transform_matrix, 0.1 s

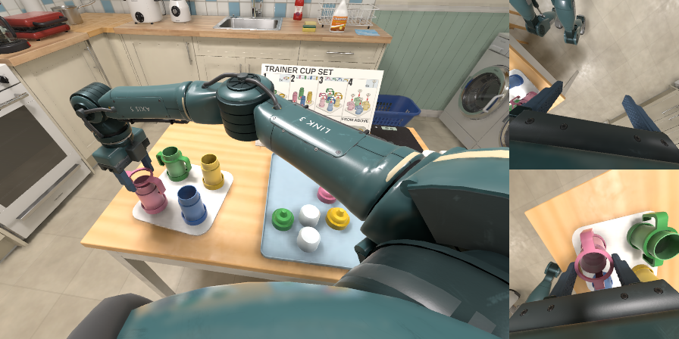R 571 19 127, 0 0 -100, 67 -74 0, 63. L 262 361 372, 0 0 -100, 0 100 0, 110. Base. Head -32 45. Camera 98 -43 525, 60 -37 -71, -53 -85 0
right matrix: 0.739 0.673 -0.002 0.571 0.673 -0.739 -0.004 0.019 -0.005 0.001 -1.000 0.127; gripper: 0.063
left matrix: -1.000 0.000 0.000 0.262 0.000 1.000 0.000 0.361 0.000 0.000 -1.000 0.372; gripper: 0.110
base: 0.000 0.000 0.000
head: -0.554 0.787

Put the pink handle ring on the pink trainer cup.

right matrix: 0.739 0.673 -0.002 0.570 0.673 -0.739 -0.004 0.018 -0.005 0.002 -1.000 0.124; gripper: 0.053
